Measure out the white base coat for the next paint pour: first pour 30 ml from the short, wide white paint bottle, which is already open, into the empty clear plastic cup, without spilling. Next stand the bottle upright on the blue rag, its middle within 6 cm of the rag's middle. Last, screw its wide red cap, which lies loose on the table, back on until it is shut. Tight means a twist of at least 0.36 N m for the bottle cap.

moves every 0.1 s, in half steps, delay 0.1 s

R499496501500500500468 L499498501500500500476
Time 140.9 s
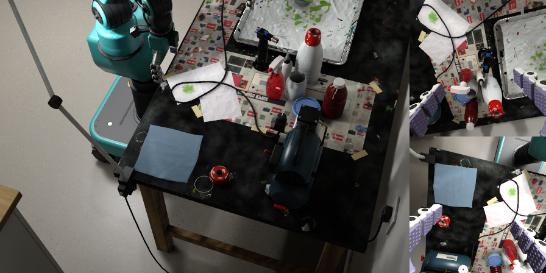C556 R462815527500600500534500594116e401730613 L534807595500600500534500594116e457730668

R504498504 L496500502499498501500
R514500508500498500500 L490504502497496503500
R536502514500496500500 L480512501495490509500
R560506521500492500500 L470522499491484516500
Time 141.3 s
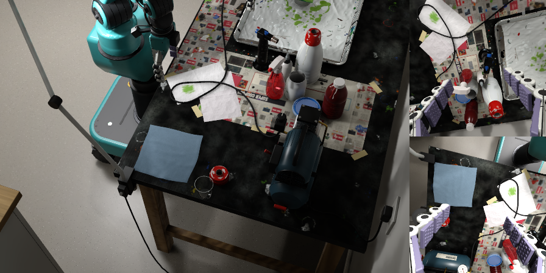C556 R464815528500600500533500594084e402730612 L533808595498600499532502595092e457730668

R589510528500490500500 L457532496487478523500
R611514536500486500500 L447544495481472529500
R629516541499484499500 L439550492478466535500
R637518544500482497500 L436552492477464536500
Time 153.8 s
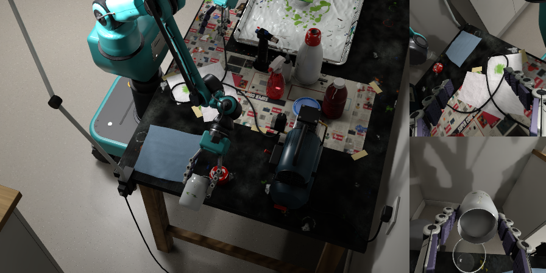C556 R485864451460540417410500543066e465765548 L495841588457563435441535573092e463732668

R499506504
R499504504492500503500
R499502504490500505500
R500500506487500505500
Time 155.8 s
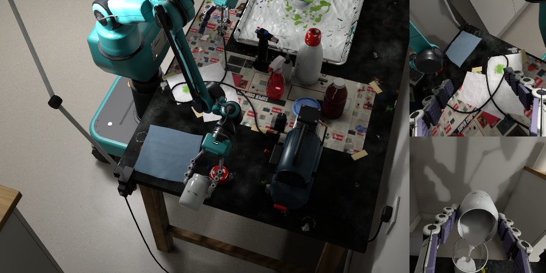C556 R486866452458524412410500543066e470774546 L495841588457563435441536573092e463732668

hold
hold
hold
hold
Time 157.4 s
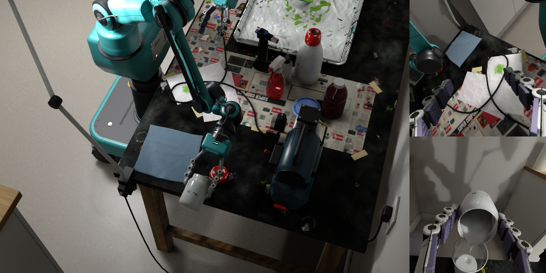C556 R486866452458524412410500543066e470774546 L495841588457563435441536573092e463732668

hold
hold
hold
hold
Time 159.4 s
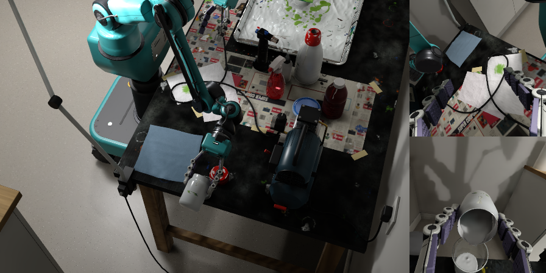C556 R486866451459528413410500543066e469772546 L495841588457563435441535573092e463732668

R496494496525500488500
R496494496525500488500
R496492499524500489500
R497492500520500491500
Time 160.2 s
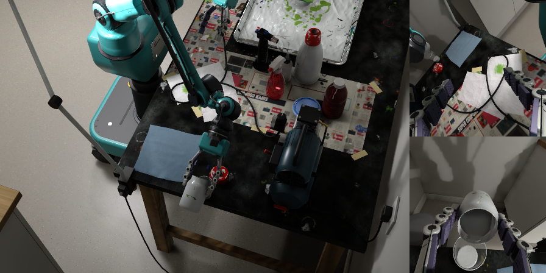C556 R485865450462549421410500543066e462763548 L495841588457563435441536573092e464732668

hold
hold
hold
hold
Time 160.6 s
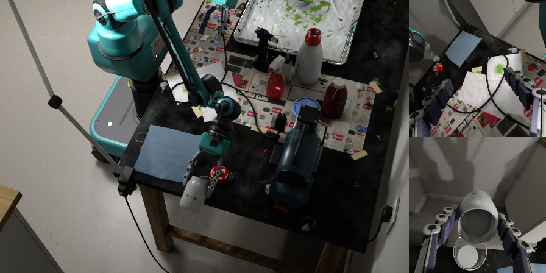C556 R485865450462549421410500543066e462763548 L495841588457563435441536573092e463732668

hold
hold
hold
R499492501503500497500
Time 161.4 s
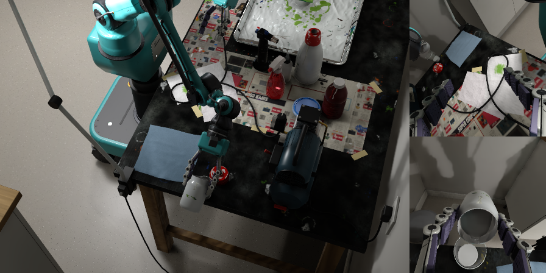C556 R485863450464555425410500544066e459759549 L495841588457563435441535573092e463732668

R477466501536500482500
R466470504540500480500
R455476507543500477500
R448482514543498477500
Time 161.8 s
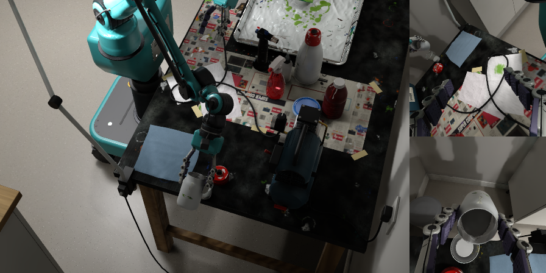C556 R481860450470573439410500544066e450751551 L495841588457563435441536573092e464732667

R444488522543498477500
R443494540543498477500
R444502563545500479500
R445510591545500479500
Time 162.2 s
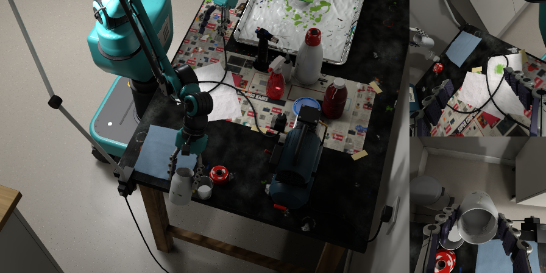C556 R472859455481589459410500543066e440745553 L495841588457563435441536573092e464732667

R445516613543500480500
R449520630540500480500
R452524642538500483500
R455526644535500483500
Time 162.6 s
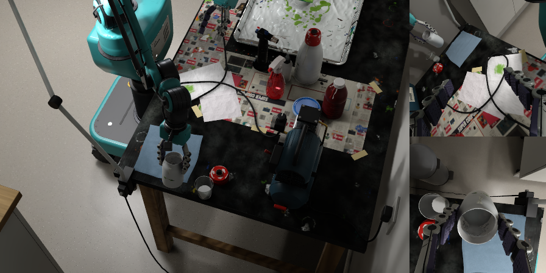C556 R464863473491598480410501543066e432740558 L495841588457563435441536573092e464732667

R459526643533500485500
R464528628529500486500
R469530608525502491500
R478532576518500492500
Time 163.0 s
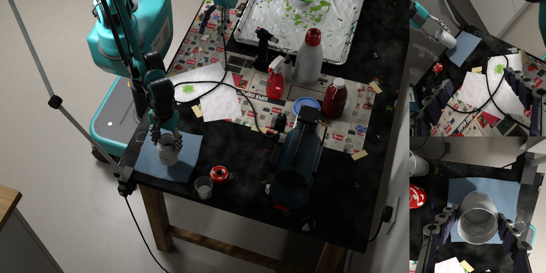C556 R458868494499600496410501543066e428737563 L495841588457563435441536573092e464732667

R487530546511500497500
R492528523
R496524510
R497514506
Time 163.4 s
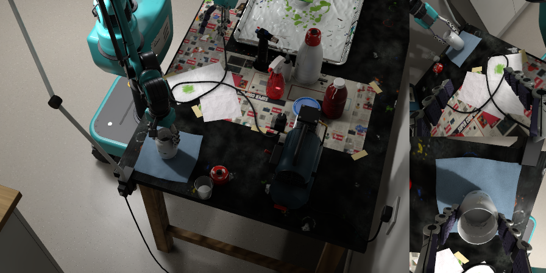C556 R457873499501600501410500543066e429738560 L495841588457563435441535573092e464732667

hold
hold
hold
hold
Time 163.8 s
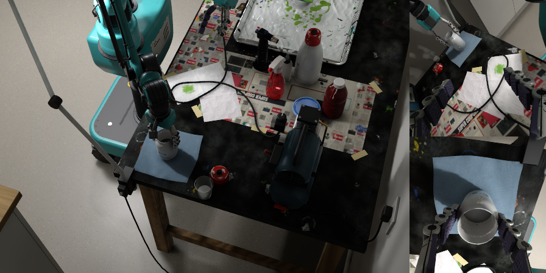C556 R456874499500600501410500543066e429739559 L495841588457563435441536573092e464732667

hold
hold
hold
hold
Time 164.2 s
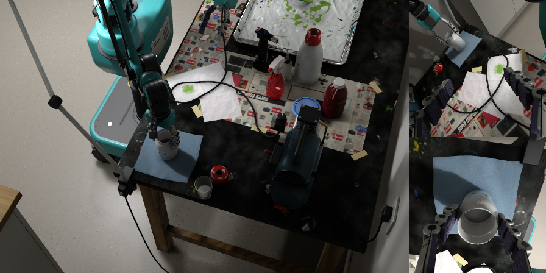C556 R457874499500600501410500543066e429739559 L495841588457563435441536573092e464732667

R499498501
R499502501
hold
hold
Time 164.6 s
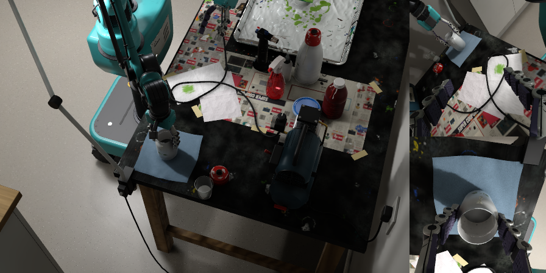C556 R456875499500600501410500543066e430739559 L495841588457563435441536573092e464732667

hold
hold
hold
hold
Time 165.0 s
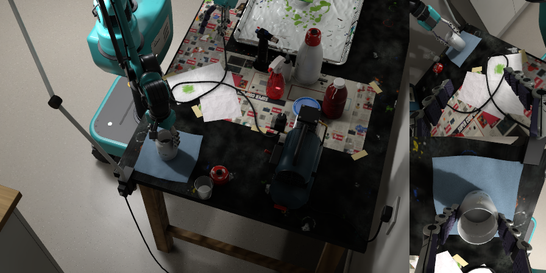C556 R456875499500600501410500543066e430739559 L495841588457563435441536573092e464732667

hold
hold
hold
hold
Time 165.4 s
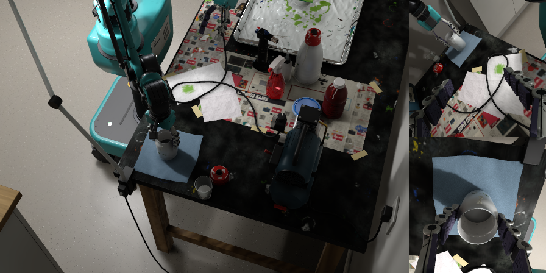C556 R456875499500600501410500543066e430739558 L495841588457563435441536573092e464732667

R500498503500500500518 L497500494500500503500
L492506485499498504500
L485516464500496508500
R499496501 L477526443499496513500
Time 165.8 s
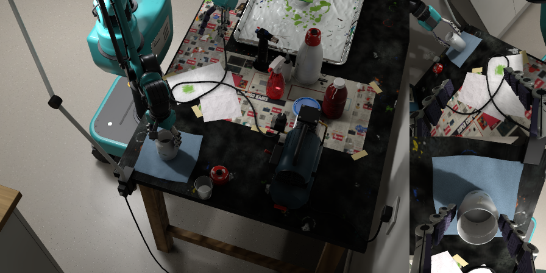C556 R457875499500600501410500543085e430739558 L494842586456562435440534572092e465733666

R499486501 L466538419499494516500
R499474501 L462546401498492520500
R499448501 L456552390498492523500
R503426500500502500500 L453554384498490526500
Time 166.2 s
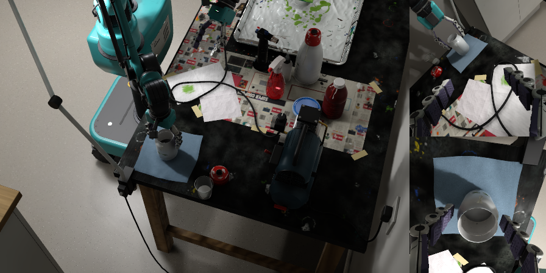C556 R457872499500600501410500543085e429738561 L489849571453557433434528570092e474739654

R528416488500510500500 L453556381498490526500
R557420471500518500500 L451558380498490526500
R589436455500528500500 L452558378499490524500
R611458440499536499500 L452558378499490524500
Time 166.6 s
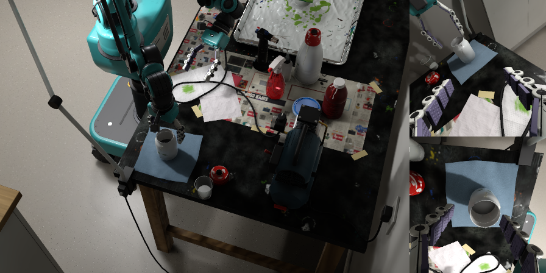C556 R463860496500600501414499550085e428735567 L481859552449550430428519566092e480750637

R623482434499540499500 L452558378496490524500
R627504432499542499500 L452558378496490524500
R625528437499540499500 L454558380496490524500
R620546440499538499500 L454556383499492524500
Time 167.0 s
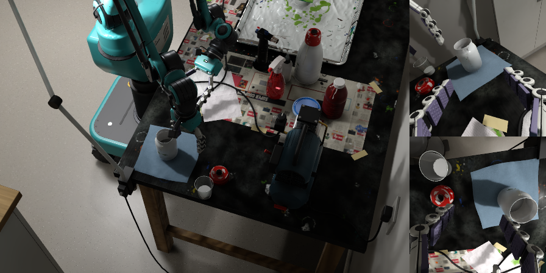C556 R485860483500600501428499570085e437741558 L473870530446541426422509562092e481763622

R606552446499534499500 L459550395498492523500
R589550455499528499500 L463542411499492518500
R567538467499522499500 L472530433498494514500
R545526479499514499500 L479518455
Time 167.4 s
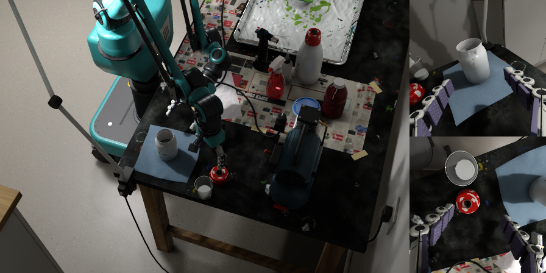C556 R499869476500600501440499580085e447751549 L468877516445535424419501559092e479775612

R524512489 L488508475499498504500
hold
hold
hold
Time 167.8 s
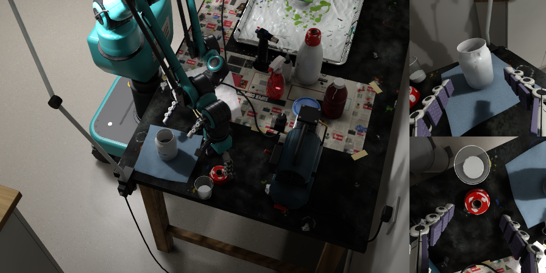C556 R501870475500600500442500581085e449753547 L467878514445534424419500559092e478778610

hold
R499504501 L496500496
R499516501 L491502489
R500536500 L482508478
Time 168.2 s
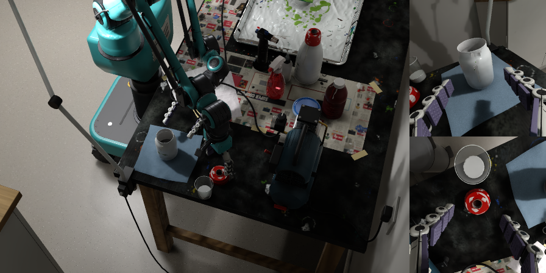C556 R501871475500600500442500581085e449754547 L466878513445534424419500558092e478779610

R500556500 L475512468
R499570499 L469516460499498501500
R497574500 L466518457
R499566501 L466518457
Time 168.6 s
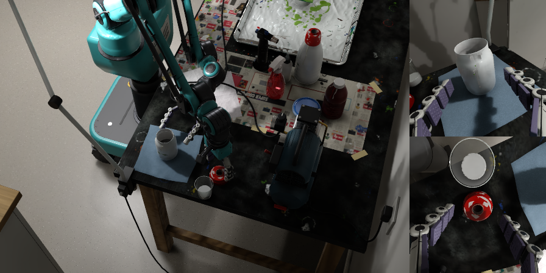C556 R501881474500600500442500581085e452759543 L462881507445534423419500558092e475782607

R499552501 L468516459
R500538503 L474514467
R500528503 L479508475
L488504486
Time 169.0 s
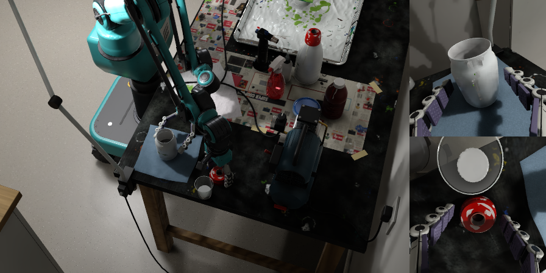C556 R501889474500600500442500581085e454764540 L458884501445534423418500558092e472786604

R499506501
hold
hold
hold
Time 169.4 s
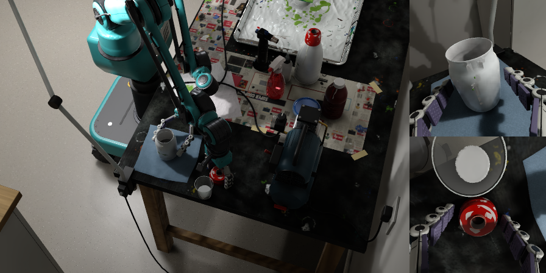C556 R501890474500600500442500581085e454765539 L457884500446534423418500558092e472787603

hold
hold
hold
hold
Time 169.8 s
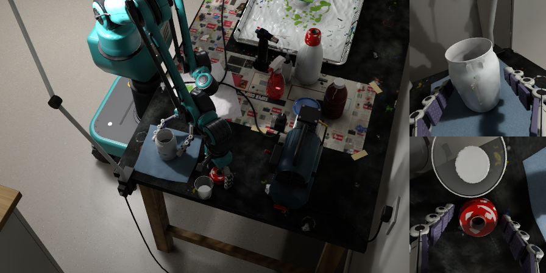C556 R501890474500600500442500581085e454765539 L457884500446534423418500558092e472787603

R500496503500500500468 L499494504500500500460
hold
hold
L499496501
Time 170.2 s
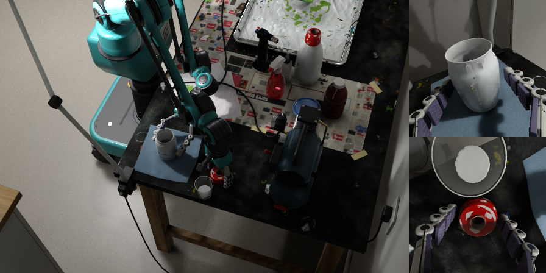C556 R501890474500600500442500581066e454765539 L457884500446534423418500558075e472786603

hold
hold
L499498501
hold
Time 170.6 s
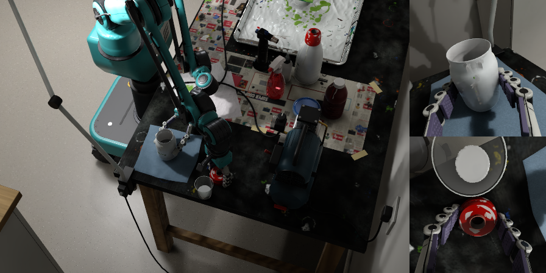C556 R501890474500600500442500581066e454765539 L457884500446534423418500558067e472786603

hold
hold
hold
hold
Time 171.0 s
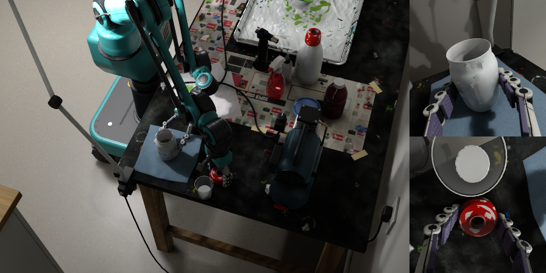C556 R501890474500600500442500581066e454765539 L457884500446534423418500558066e472787603

R499486501
R497474503
R492452509499494499500
R481432518497488500500
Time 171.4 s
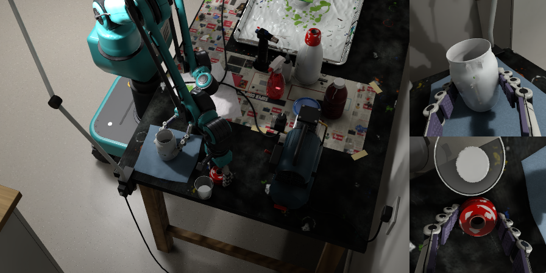C556 R501888475500600500441500581066e453763540 L457884500445534423418500558066e472787603

R463416534497474500500
R446406548500460500500
R434400561500448500500
R426400567500442500500
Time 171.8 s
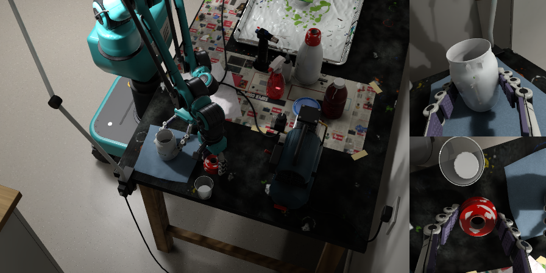C556 R494874481501600500427501569066e446751549 L457884500445533423418500558066e472787603

R420408568500438500500
R418420563500438500500
R417434556501436501500
R417448551501436501500
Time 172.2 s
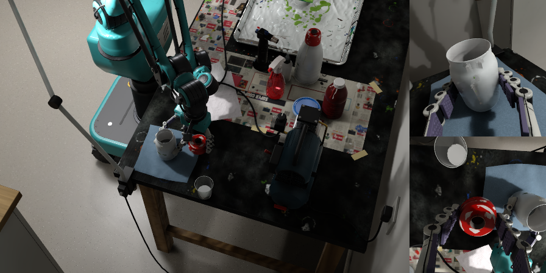C556 R482861491501600499409501541066e436739561 L457884500445533423418500558066e472787603

R415464544499436501500
R415478538499438501500
R415490532499438501500
R417496527501440501500
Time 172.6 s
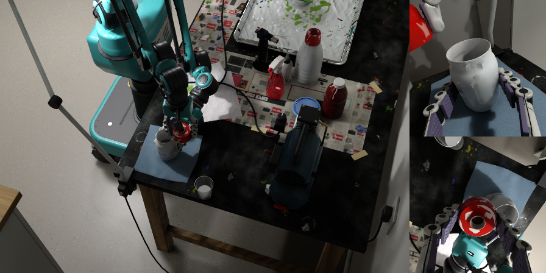C556 R469857497501600499400501507066e428734570 L457884500445533423418500558066e472787603

R424504522501444501500
R435508519500452500500
R454516514499468501500
R472518509499482501500
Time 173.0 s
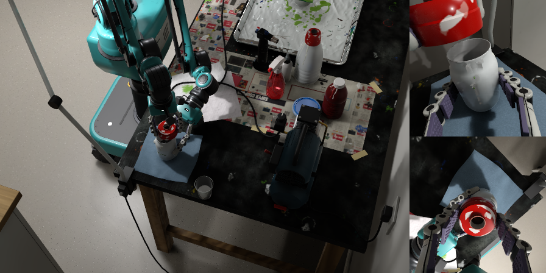C556 R458859499501600500402501480066e424733572 L457884500446534423418500558066e472787603

R487514505
hold
hold
hold
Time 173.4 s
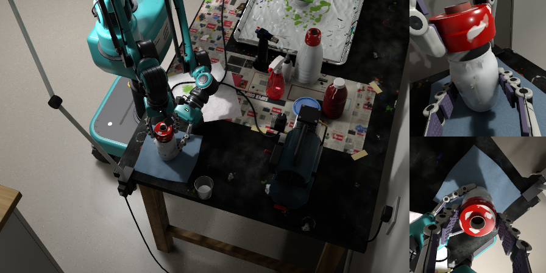C556 R457861500500600500403500477066e424733571 L457884500446534423418500558066e472787603

hold
hold
hold
R500500503499500499500
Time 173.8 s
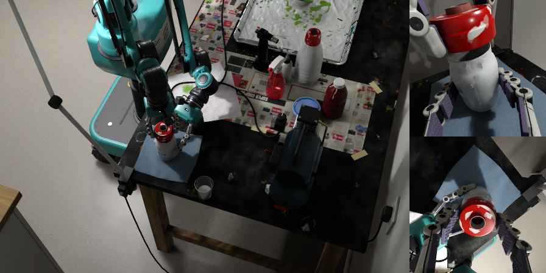C556 R456861500500600500403500477066e424733571 L457884500446534423418500558066e472787603

R500504503491500497500
R499508504486498498500
R499508507481498496500
R497508509484500496500
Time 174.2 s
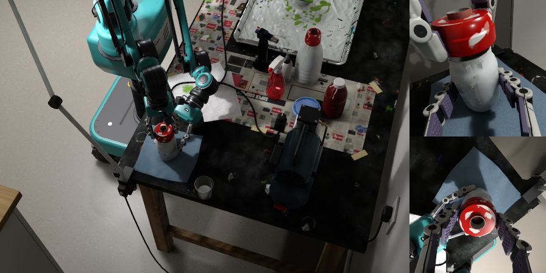C556 R457862500502600494403500476066e424733572 L457884500446534423418500558066e472787603

R499508507489500498500
R499506504
R500504500
R501500496
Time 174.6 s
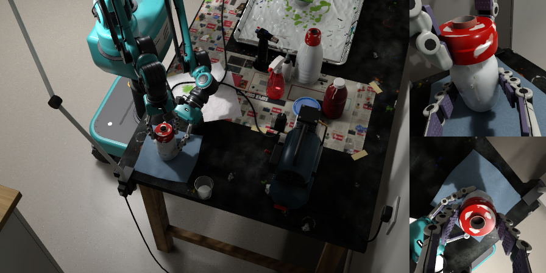C556 R456864501503599489403500476066e424733573 L457884500446534423418500558066e472787603

R500498494
R500498494
R500498497506500500500
R500498497511500502500
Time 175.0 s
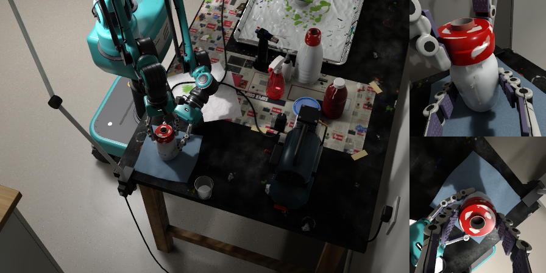C556 R457864500503599490403500476066e425733572 L457884500446534423418500558066e472787603

R500500497516500504500
R500502497517500505500
R499506501513500504500
R499508504509500503500
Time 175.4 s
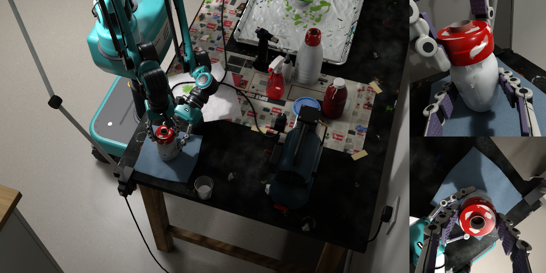C556 R457865499500600499403500476066e426735567 L457884500446534423418499558066e472787603

R499510504
R499510504503500500500
hold
hold
